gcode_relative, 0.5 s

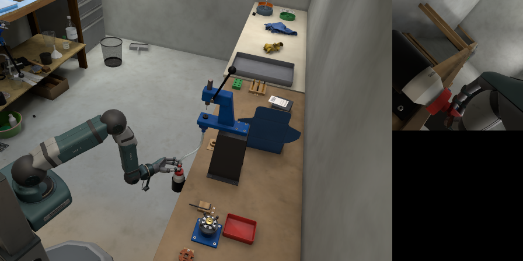R 606 -280 21, 49 -87 2, 87 48 -5, 9, tips 15 33 124, 22 57 125, 4 57 126. Base. Camera -254 -847 1169, 65 38 -66, 56 -82 9

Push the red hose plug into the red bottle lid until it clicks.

G91 G1 X-0.3 Y-0.7 Z-16.0 A1.6 B-3.0 C-0.1 S0.0
M100 (thumb) 0.9 6.1 -3.5
M100 (index) -0.2 -4.2 -2.1
M100 (middle) 0.5 -2.5 -0.9
